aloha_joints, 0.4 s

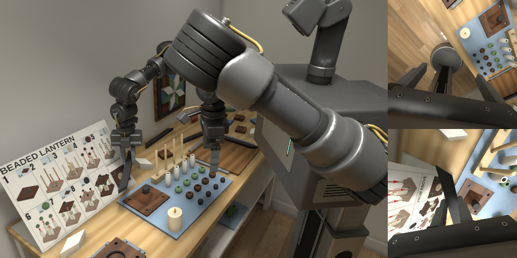R joints 99 31 -115 86 -70 9 58, 580 -286 154, 0 0 -100, -100 6 0, 24. L joints 124 -3 -92 124 -67 26 -138, 316 -19 333, 0 0 -100, 0 -100 0, 110. Torso joints 785. Base. Camera 457 646 779, -12 -87 -47, -99 12 3
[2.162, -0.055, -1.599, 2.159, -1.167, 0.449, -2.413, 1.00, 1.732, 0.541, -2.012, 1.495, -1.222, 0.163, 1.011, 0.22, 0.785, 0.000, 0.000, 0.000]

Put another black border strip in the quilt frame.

[2.164, -0.055, -1.598, 2.159, -1.167, 0.450, -2.412, 1.00, 1.738, 0.830, -1.985, 1.660, -1.274, 0.086, 1.239, 0.00, 0.785, 0.000, 0.000, 0.000]
